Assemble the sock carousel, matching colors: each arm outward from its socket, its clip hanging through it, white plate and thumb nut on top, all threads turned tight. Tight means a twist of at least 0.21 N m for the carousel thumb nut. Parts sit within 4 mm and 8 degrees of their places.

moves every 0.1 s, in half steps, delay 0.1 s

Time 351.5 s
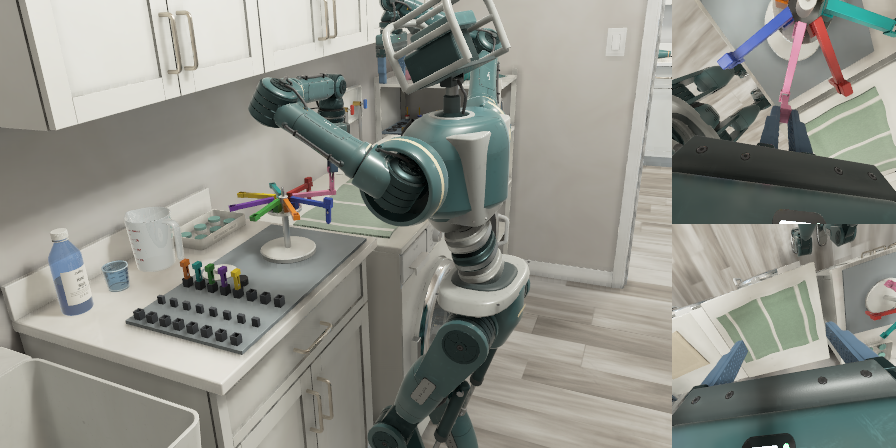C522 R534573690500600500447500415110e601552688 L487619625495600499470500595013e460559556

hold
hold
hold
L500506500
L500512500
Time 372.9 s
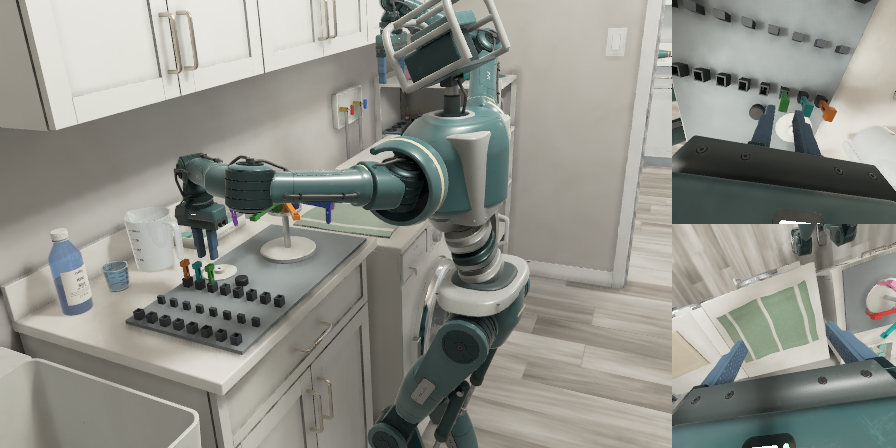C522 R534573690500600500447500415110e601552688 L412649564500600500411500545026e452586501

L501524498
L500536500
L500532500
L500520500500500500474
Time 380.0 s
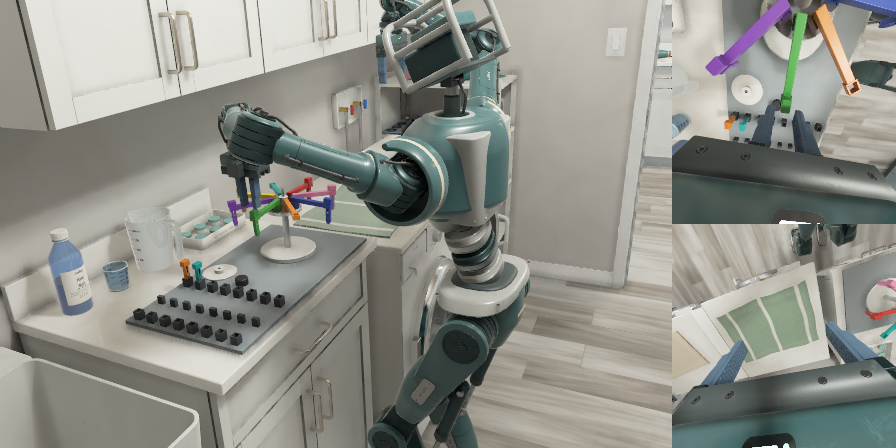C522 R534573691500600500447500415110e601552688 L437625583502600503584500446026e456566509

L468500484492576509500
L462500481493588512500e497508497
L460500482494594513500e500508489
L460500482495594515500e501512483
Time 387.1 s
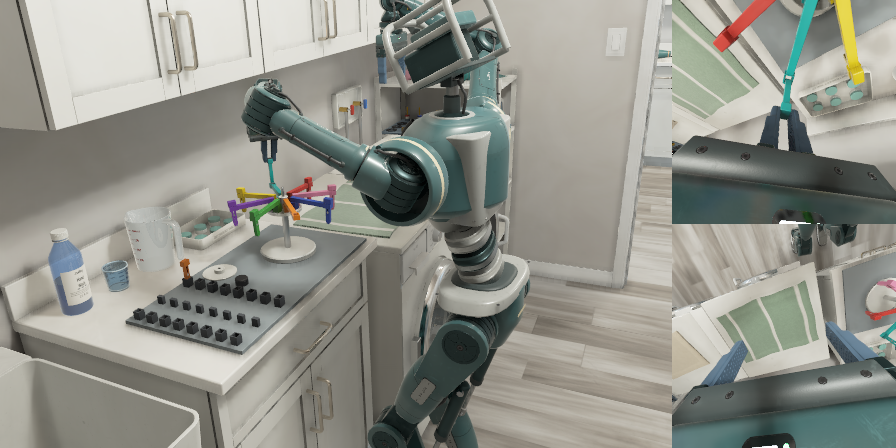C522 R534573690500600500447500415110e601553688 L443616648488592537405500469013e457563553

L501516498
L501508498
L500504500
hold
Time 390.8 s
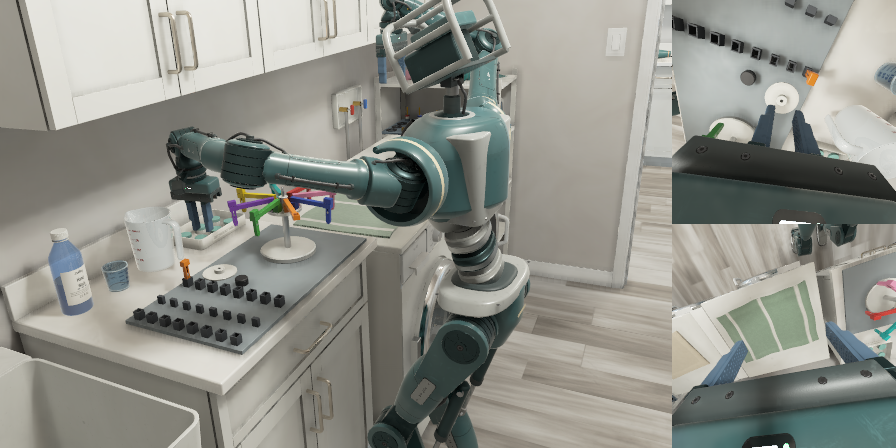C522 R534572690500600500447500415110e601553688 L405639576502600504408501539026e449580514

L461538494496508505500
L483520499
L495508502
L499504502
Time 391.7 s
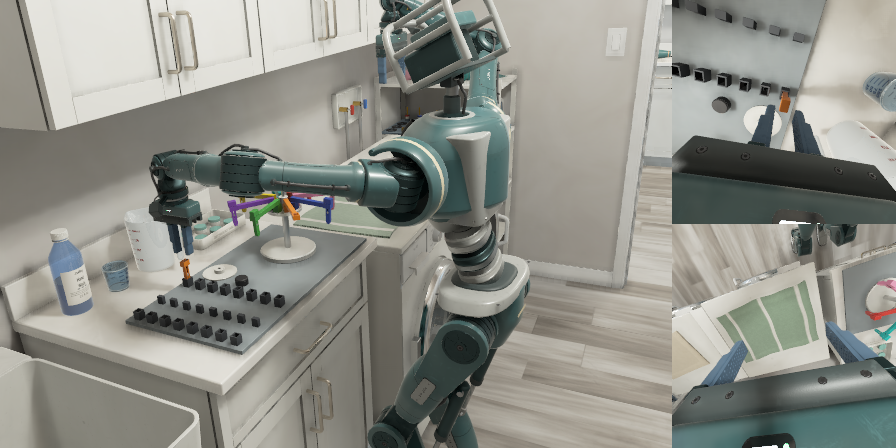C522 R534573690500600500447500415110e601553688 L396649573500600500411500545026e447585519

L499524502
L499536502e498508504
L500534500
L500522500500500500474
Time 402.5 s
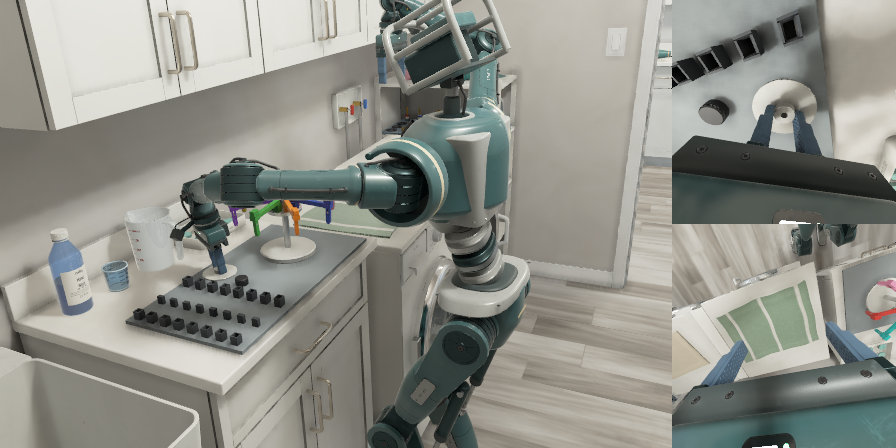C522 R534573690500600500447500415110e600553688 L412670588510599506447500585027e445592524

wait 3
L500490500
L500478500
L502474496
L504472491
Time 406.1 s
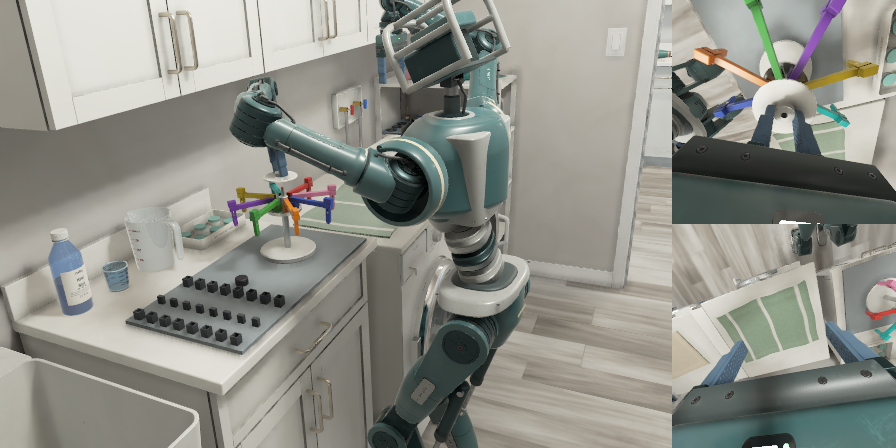C522 R534573690500600500447500415110e601553688 L454616614510599507447500585026e453564535

L502508501
L502518501
L502524501
L502528501
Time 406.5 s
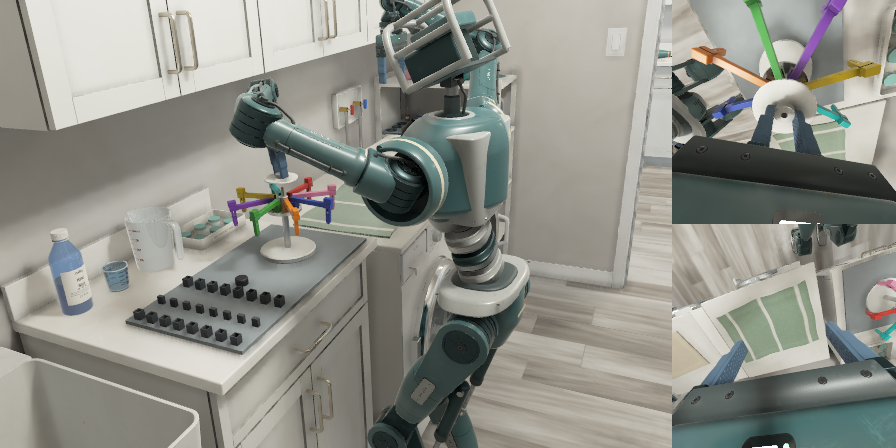C522 R534573691500600500447500415110e601553688 L454618615510599507447500585026e453565535

L500526500e497504501
L500520500
L500512500
hold
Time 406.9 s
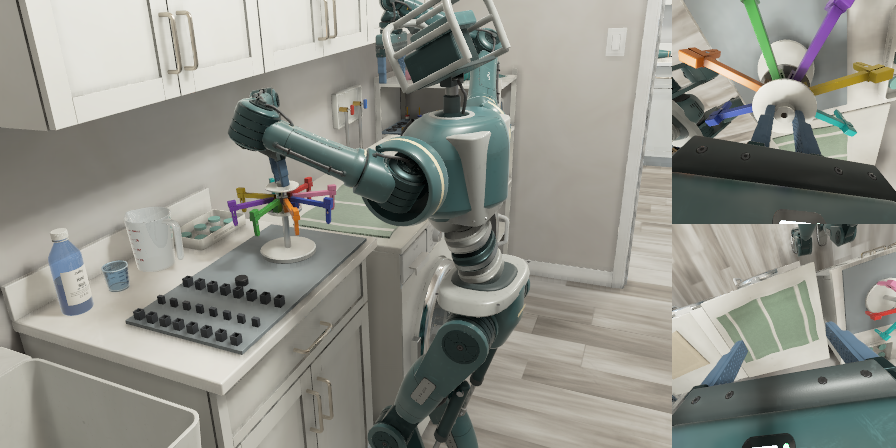C522 R534572690500600500447500415110e601552688 L454623615510599507447500585026e452566536

hold
hold
L500502500
L500508500
L500516500
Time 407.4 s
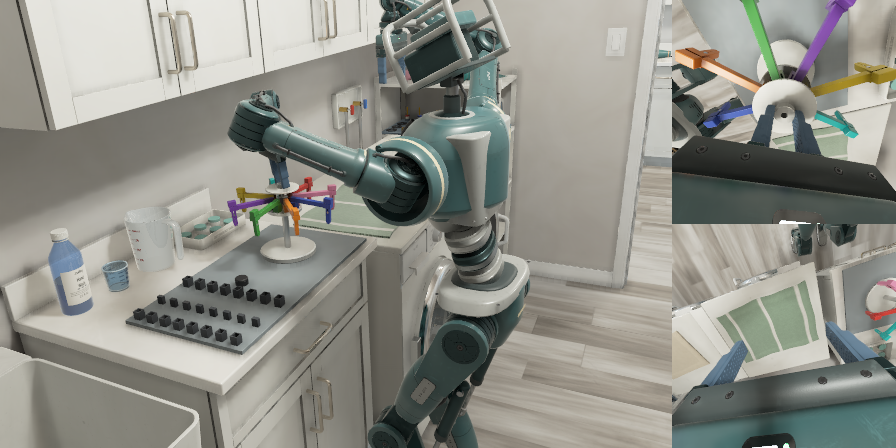C522 R534573690500600500447500415110e601552688 L454624615510599507447500585026e452566536

L500522500
L500518500
L500510500500500500518
hold
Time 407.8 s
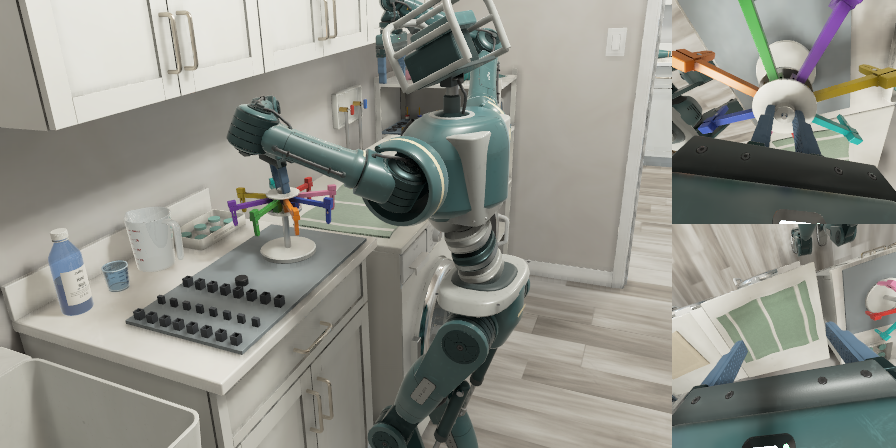C522 R534573690500600500447500415110e601552688 L454628615510599507447500585026e451568536

hold
hold
L500496500
L500486500
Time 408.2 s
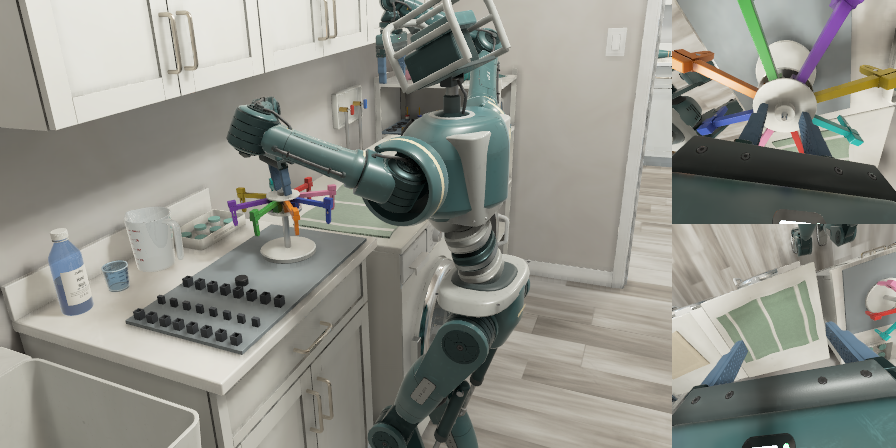C522 R534573690500600500447500415110e601552688 L454628615510599507447500585044e451568536

L500476500
L496472494500498500500
L488474482500494500504
L475484458500486500500e503492458
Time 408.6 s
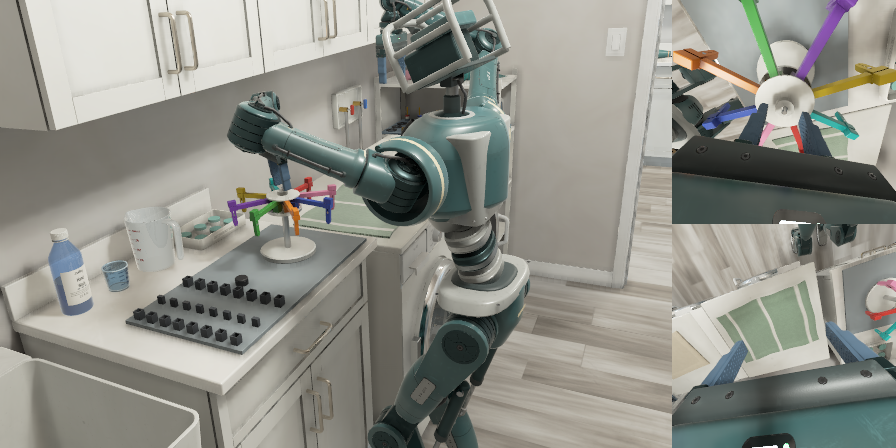C522 R534573691500600500447500415110e601552688 L454624614510599507447500585044e452567535

L461496435500480500500e503498434
L445502411500472500500e504510412
L435504395500466500500e507520400
L432514387498464499500e511526400
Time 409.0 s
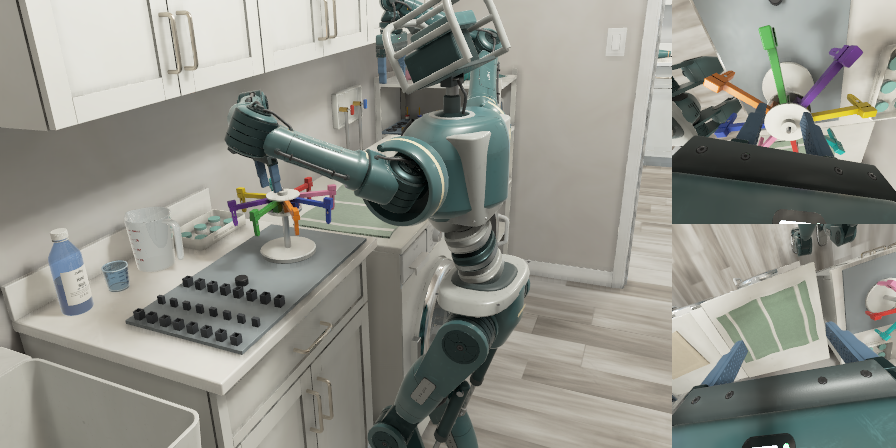C522 R534573691500600500447500415110e601553688 L446622601509599508435499576048e453567522

L433530390498464499500e514536403
L442556407500468500500e512542422
L453580427500474500500
L470594454498484499500
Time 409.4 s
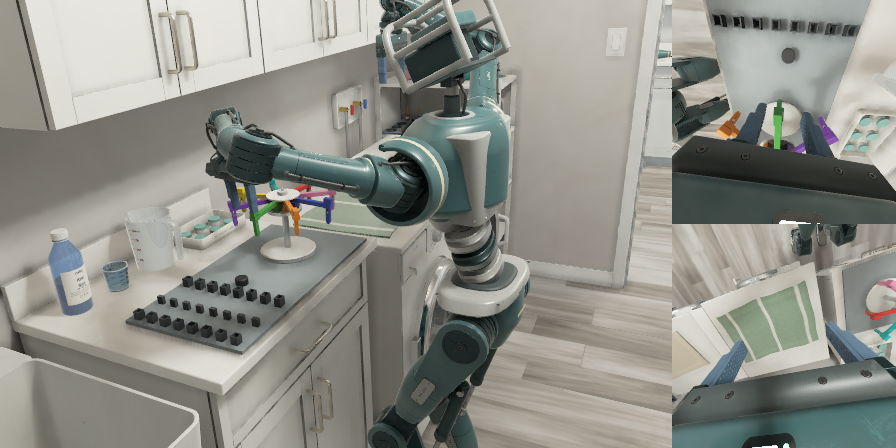C522 R534572690500600500447500415110e601553688 L433629579507599510418500557048e455574502

L484600476498492499500
L495598491e492530499
L499590497e491524505
L500570500e492516508
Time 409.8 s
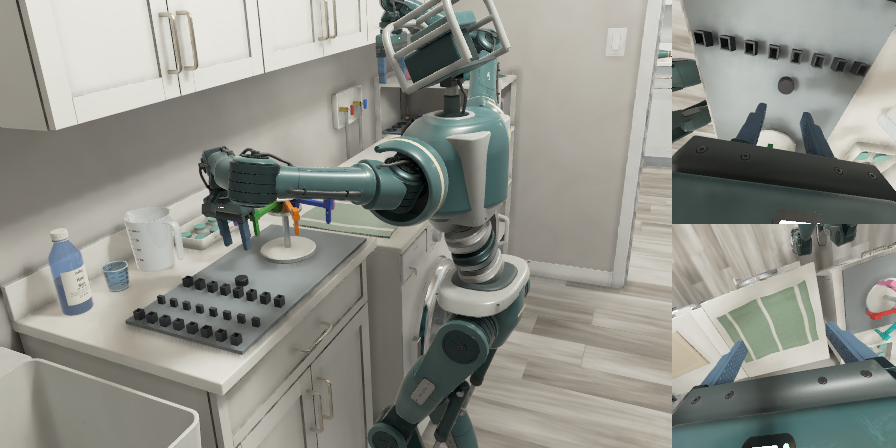C522 R534572690500600500447500415110e601552688 L429649572507599510414501551048e455583498

L499548502
L497528501
L500518500
L500508500
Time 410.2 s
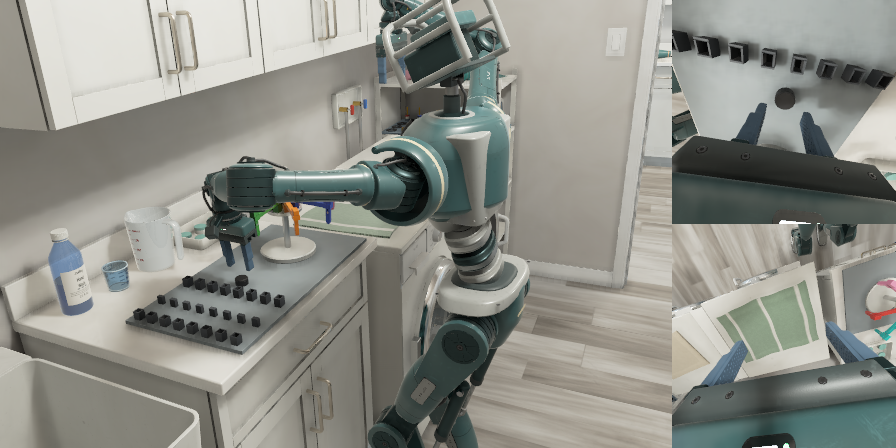C522 R534573691500600500447500415110e601552688 L429661572507599510414501551048e453586499

hold
L500500500
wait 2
L500502500
L498504499
L498514499
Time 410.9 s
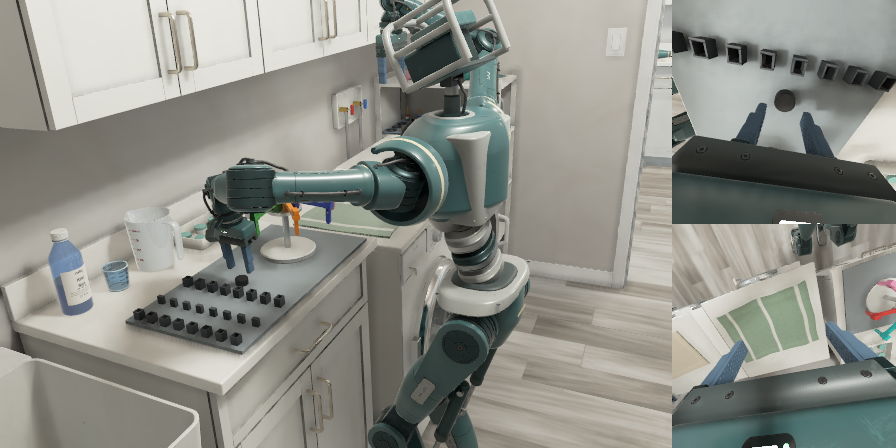C522 R534573690500600500447500415110e601552688 L429662572506599510414500551048e453586499

L498524499
L500532500e497526497
L500532500e497526497
L501526498e497516501
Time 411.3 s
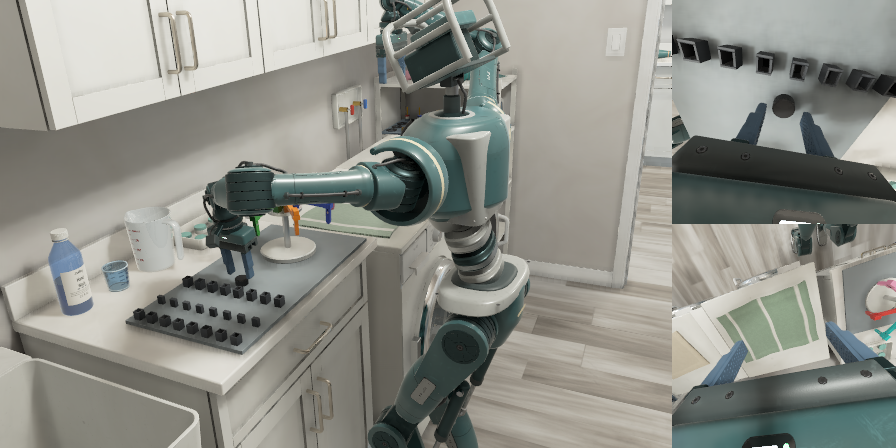C522 R534573691500600500447500415110e601552688 L429666572506599510414500551048e453589499

L500514500e498500504
L500506500
hold
hold
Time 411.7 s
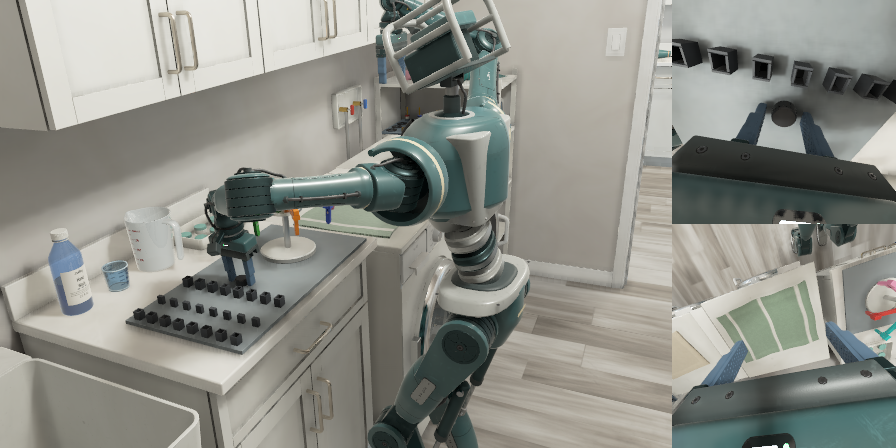C522 R534573691500600500447500415110e601553688 L429670571506599510414500551048e452590500

L500500500500500500460
L500500500500500500460
L500500500500500500460
L500500500500500500466
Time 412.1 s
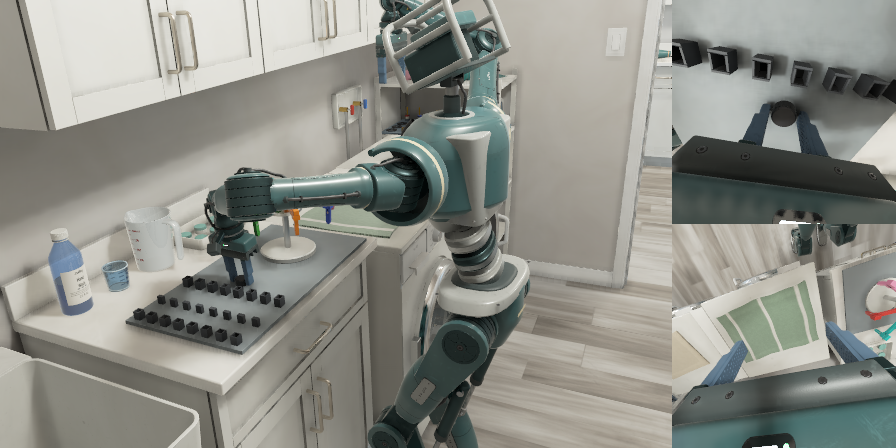C522 R534573690500600500447500415110e601552688 L429670571506599510414500551034e452590500

hold
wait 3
L500490500
L500474500
L500442500
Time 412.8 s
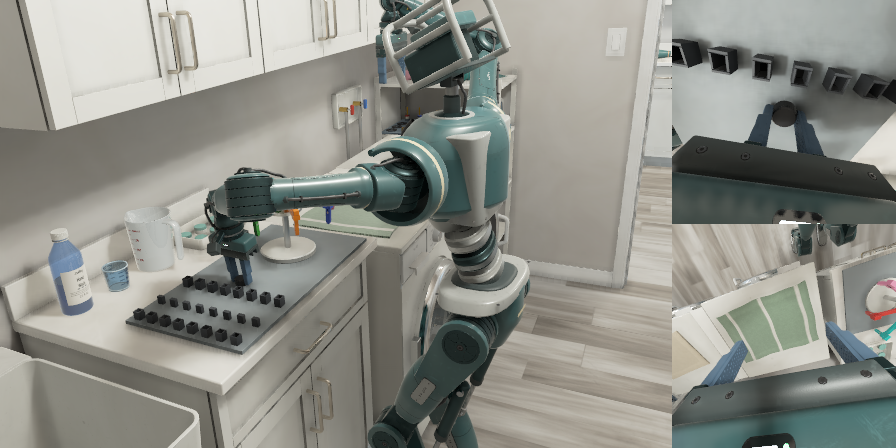C522 R534573690500600500447500415110e601552688 L429670571506599510414500551031e452590500

L503412499500498500500
L509392500500494500500
L522384501500488500500e516464483
L547382503500472500500e520462480
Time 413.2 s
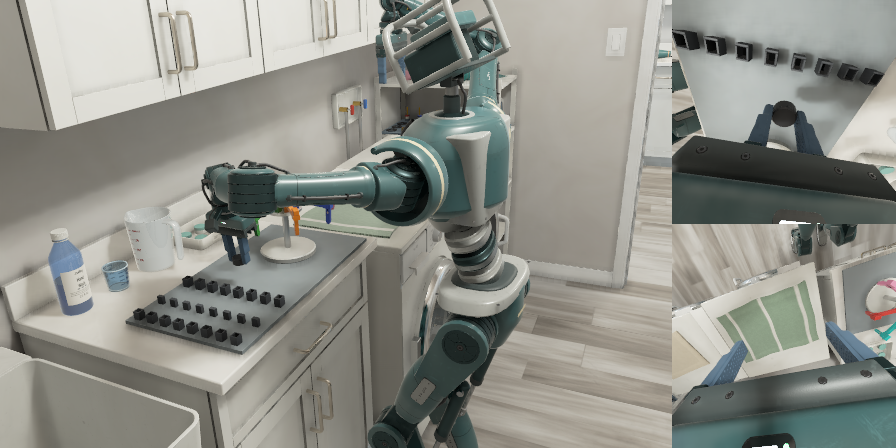C522 R534573690500600500447500415110e601552688 L429653571506599511413500549031e455586497

L570384509498452499500e520458485
L579386524498432499500e514450504
L574392541499420497500e508438526
L557416560499412497500e502432549
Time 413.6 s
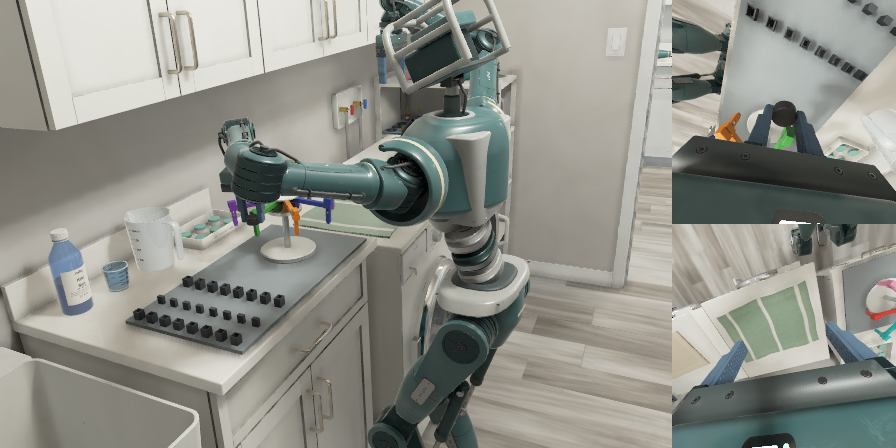C522 R534572690500600500447500415110e601552688 L442628574502599512402499519031e458577494

L540444574501410498500e498432569
L521472586501410498500e497436586
L510490592501408498500e499444596
L505500594501408498500e503452604
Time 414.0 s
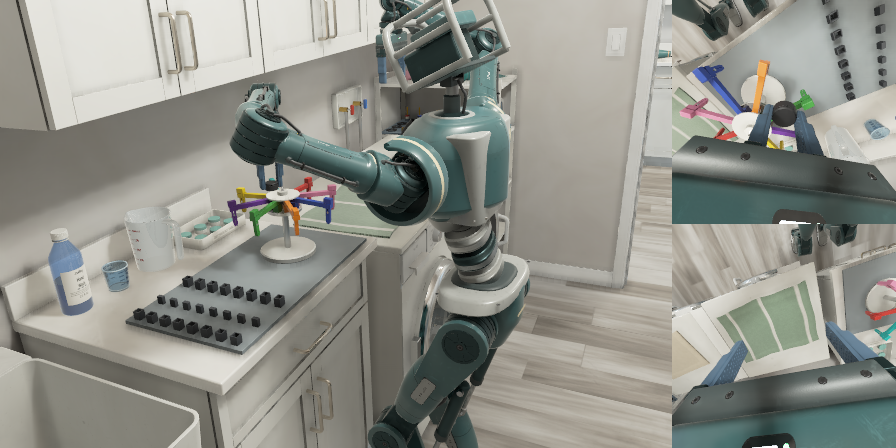C522 R534572690500600500447500415110e601552688 L451615589495599510410500456031e458563508

L506500592500410500500e509456604
L510500581500418500500e515464596
L514502567502430501500e517472580
L512502547502448501500e515482555
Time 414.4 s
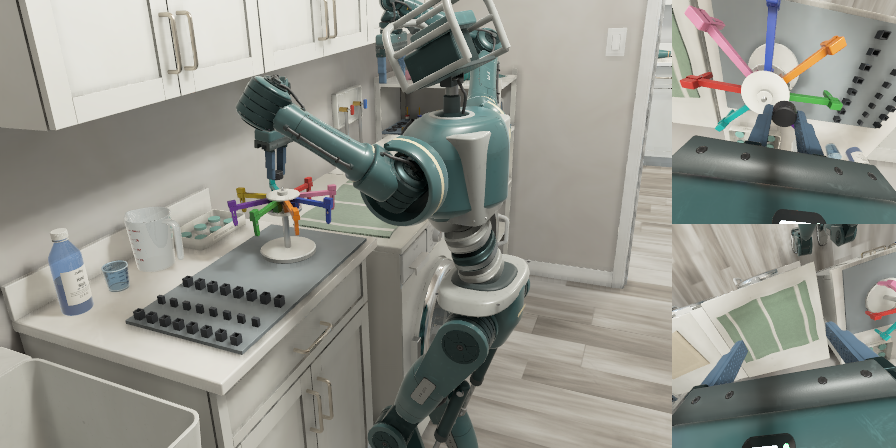C522 R534573691500600500447500415110e601552688 L452615608490599505454500411031e460553530

L508502526502468501500e512490533
L504506511500484500500
L503510503
L502514501
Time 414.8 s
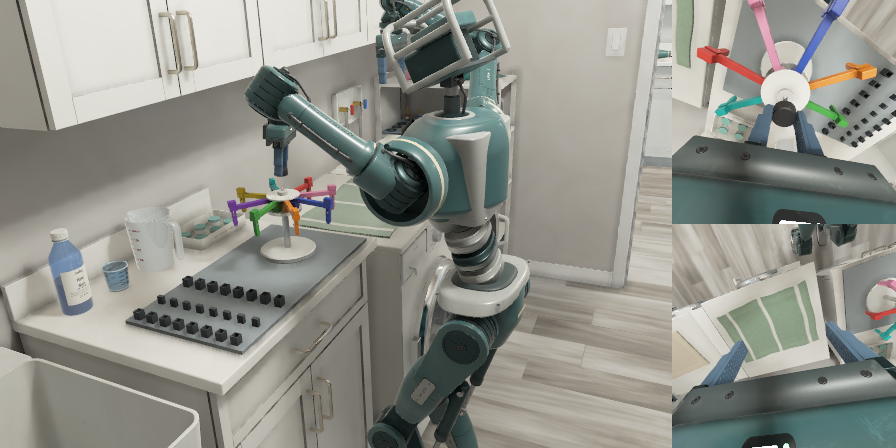C522 R534573691500600500447500415110e601553688 L454615615488599502480500402031e462551538

L500512500
L500508500
hold
L501502498
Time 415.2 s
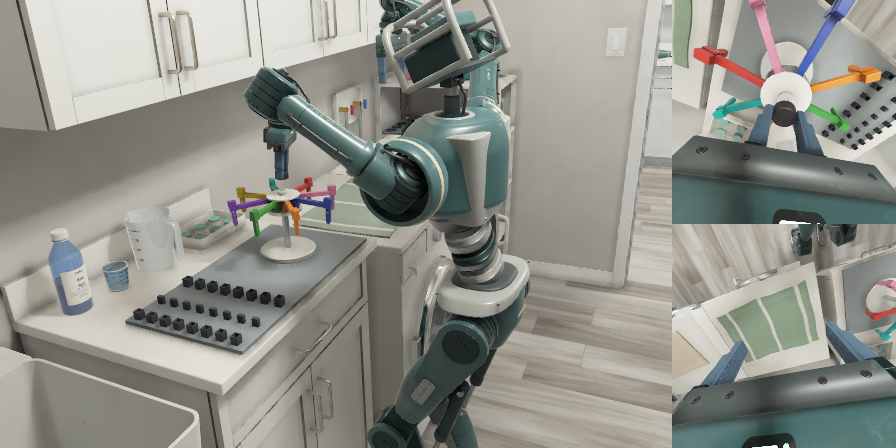C522 R534573690500600500447500415110e601553688 L454618615489599502480500402031e462552539

hold
hold
hold
L496502498502500501500
L495506498
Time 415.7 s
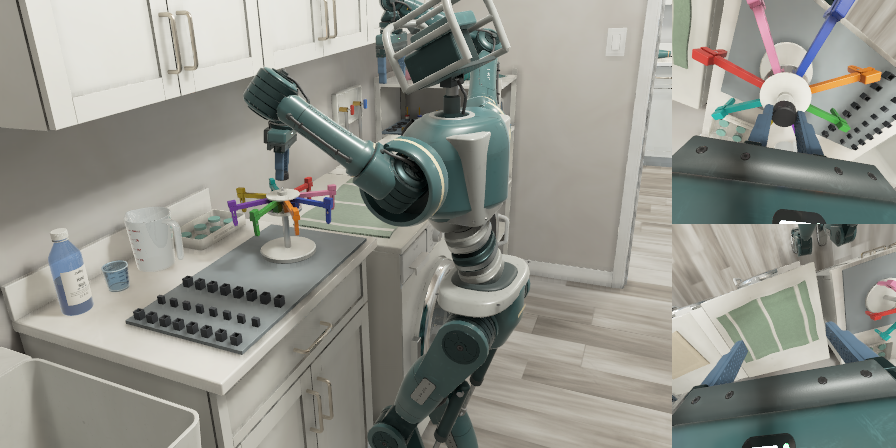C522 R534573691500600500447500415110e601553688 L454618615488599502480500402031e462552539

L495516498
L498522499499500502500
L498526499
L500524500
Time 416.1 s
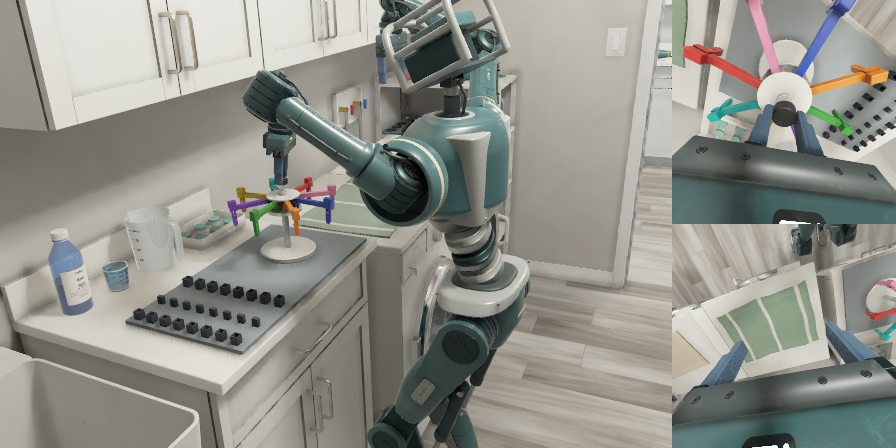C522 R534573690500600500447500415110e601553688 L453621614487599503480500402031e461553538

L500518500
L500510500
hold
hold
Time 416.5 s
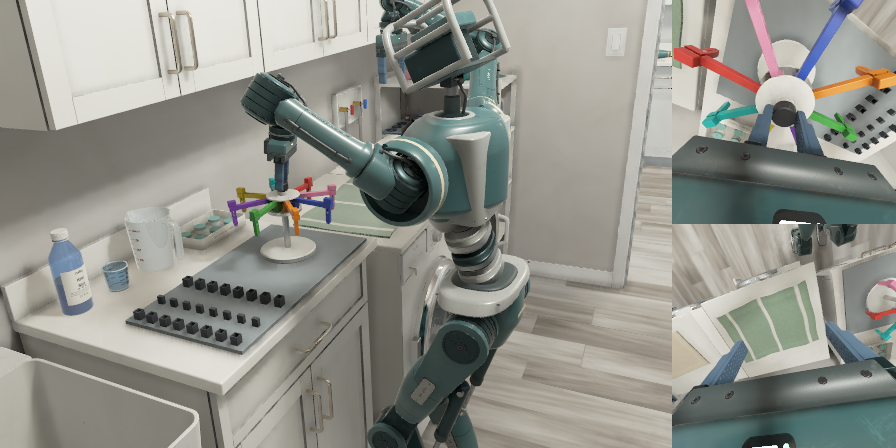C522 R534573691500600500447500415110e601553688 L453625614487599503480500402031e460554539

hold
L500504500500522500500
L500506500500550500500e490512489
L500506500500580500500
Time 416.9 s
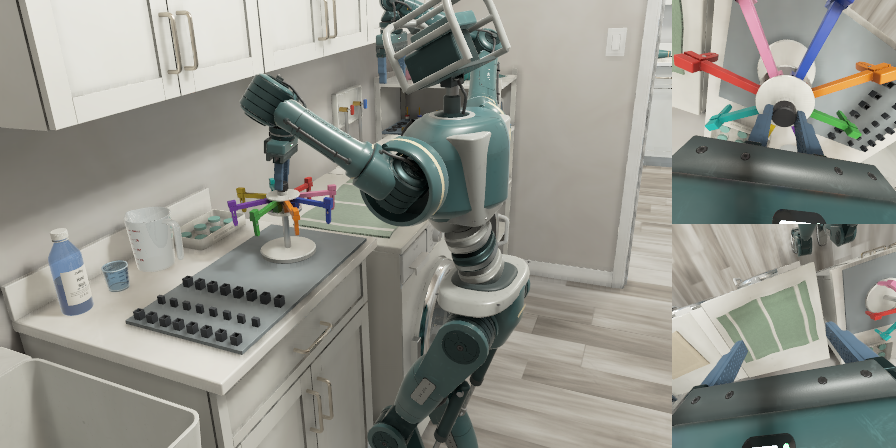C522 R534573691500600500447500415110e601553688 L453625615488599504470500405031e459555539

L500506500500602500500e478530475
L500506500500614500500
L500506500500618500500e477538479
L500506500500618500500
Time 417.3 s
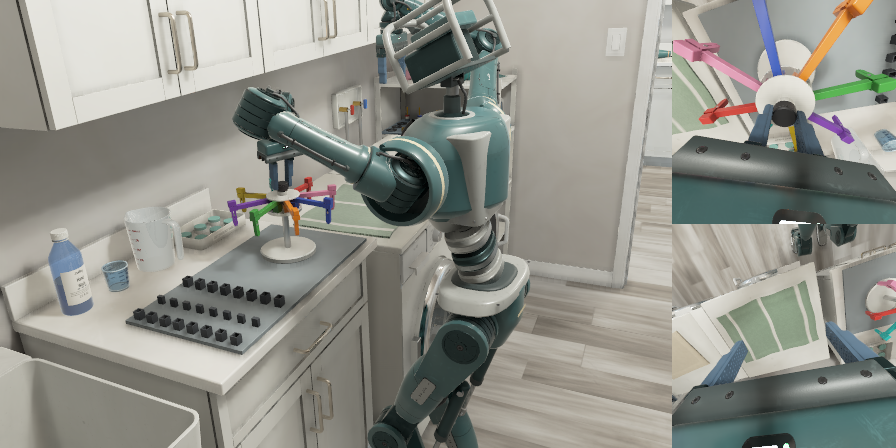C522 R534573691500600500447500415110e601553688 L454625615493599511414500449031e455560534

L499506497500616500500e481536489
L499506497502616501500
L497506497502616501500e486532503
L497506497500616500500
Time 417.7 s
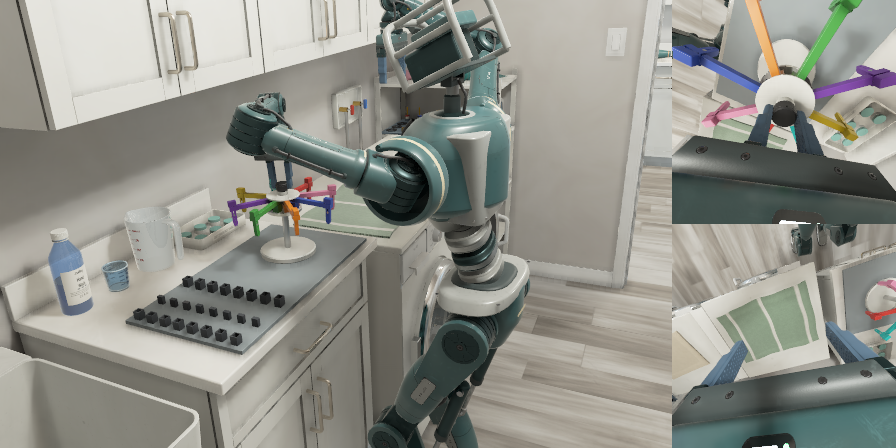C522 R534573691500600500447500415110e601552688 L454625615504599513405500530031e451567532

L496506498499616502500
L495506498499616502500e492524523
L495506498501616503500
L495506498501616503500e496516524
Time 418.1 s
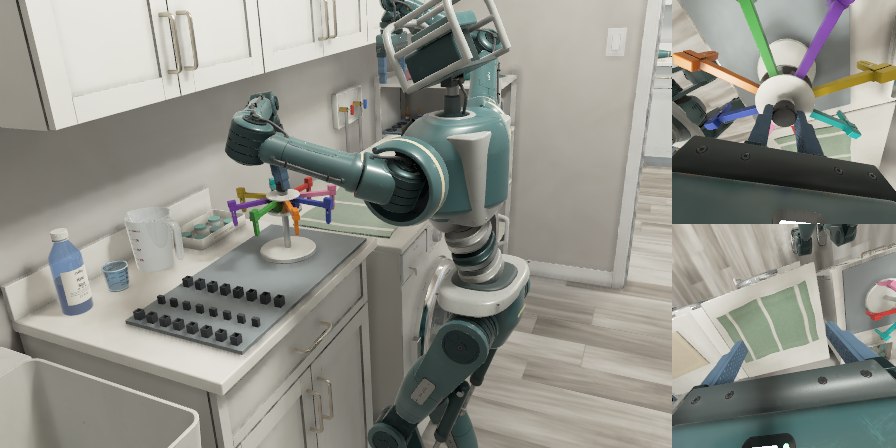C522 R534573690500600500447500415110e601553688 L455625615512599505458500591031e449573536

L492504499501616503500
L492504499501616503500e499512528
L491506500502616501500e500510524
L491506500502616501500e501510522
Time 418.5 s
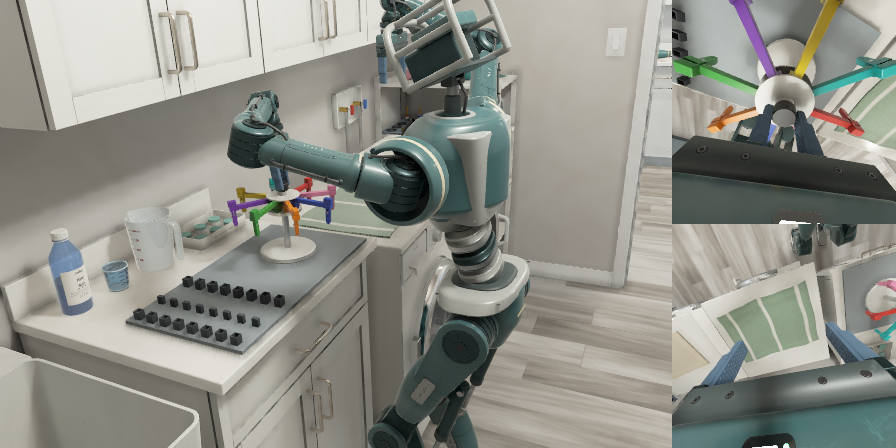C522 R534572690500600500447500415110e601552688 L455625614513599494540500592031e448576541

L491506500502612501500e501510518
L492504503502594501500e500508511
L492504503502568501500
L494504504502538501500
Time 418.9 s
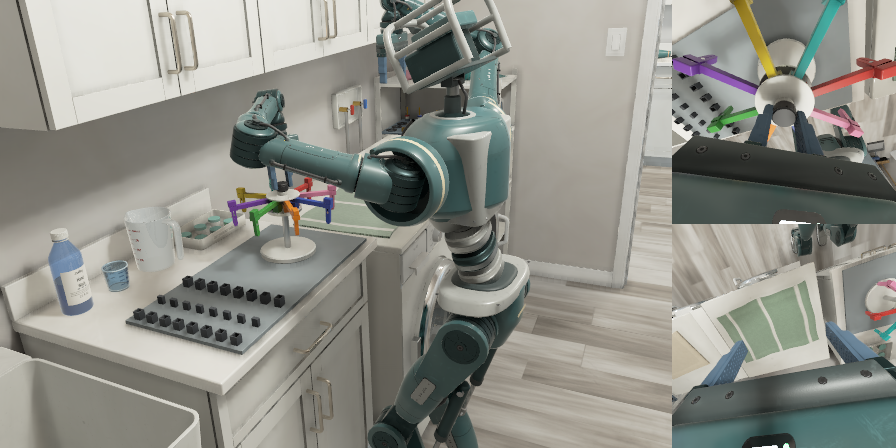C522 R534572690500600500447500415110e601553688 L454625614506599487591500542031e449578546

hold
hold
L494504504
L494504504503500499510
hold
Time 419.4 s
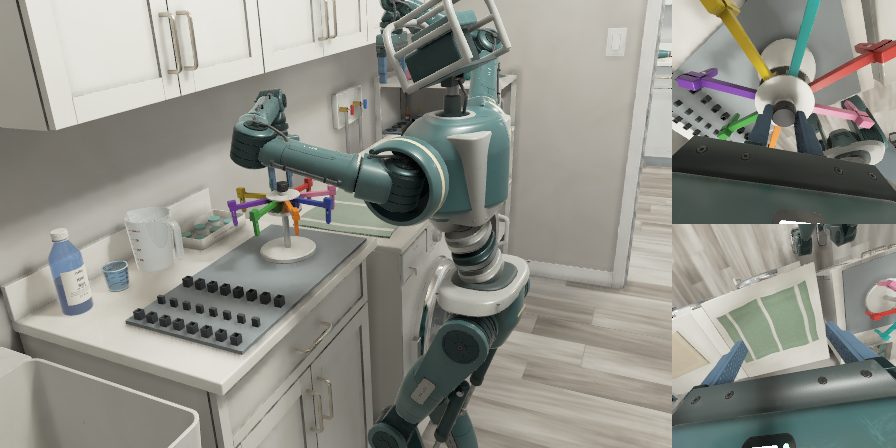C522 R534572690500600500447500415110e601552688 L454625614504599487595500532031e449578546

hold
L500500500
L503500499502496501500
L500500500502476501500
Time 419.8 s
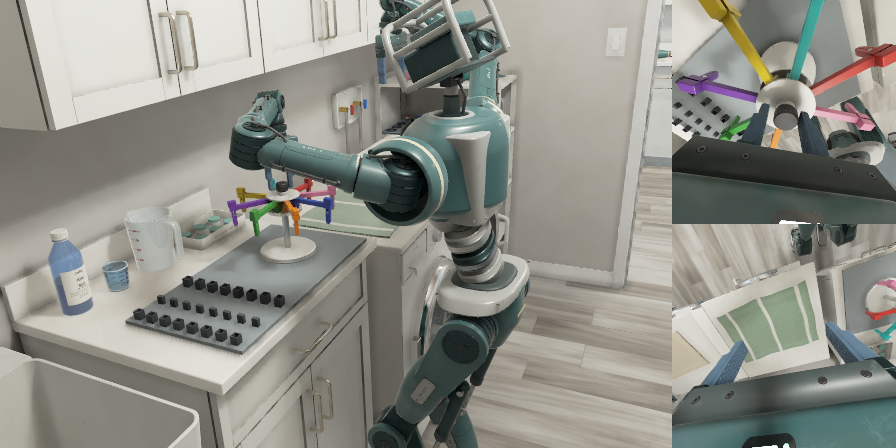C522 R534573691500600500447500415110e601552688 L453626614504599488595500532041e448579546

L500500500500450500500
L500500500500416500500e501490487
L500502500502392501500
L500500500501382503500
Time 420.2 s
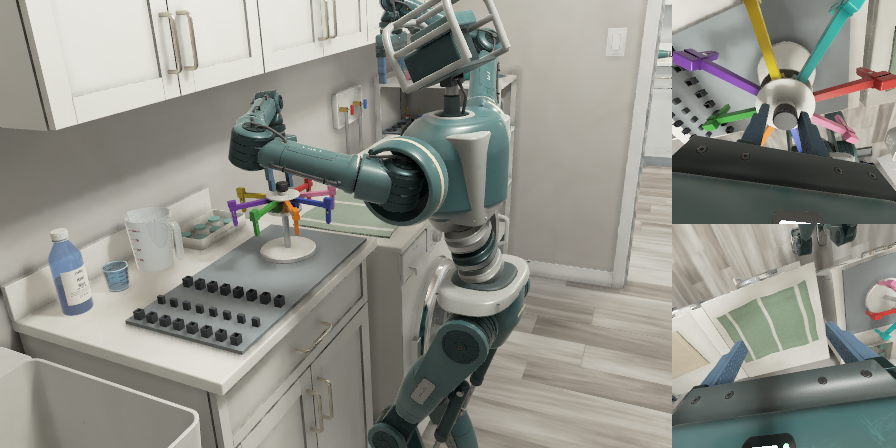C522 R534573691500600500447500415110e601552688 L454626614508599490578500563041e448578544

L502500501501378503500e500486474
L502500501501378503500
L500500500499378502500e505480474
L500502500499378502500
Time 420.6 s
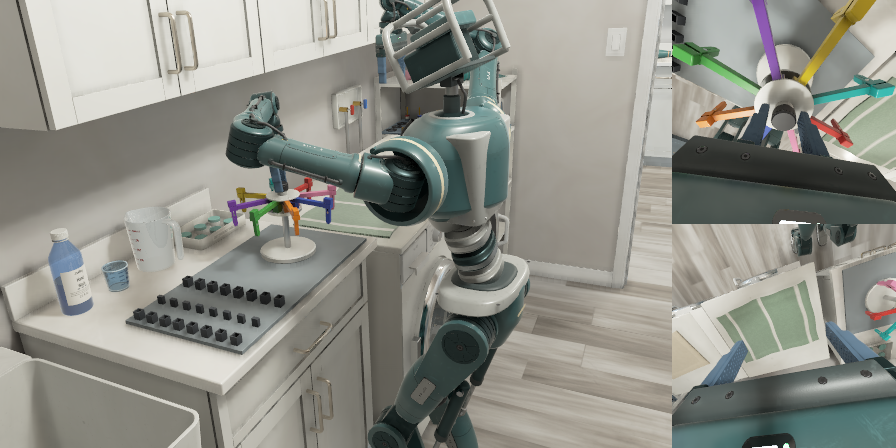C522 R534572690500600500447500415110e601552688 L454626614510600500502500600041e449575539

L500500500499378502500e508474482
L500500500497378501500
L500500500497378501500e511472494
L500502500497378501500
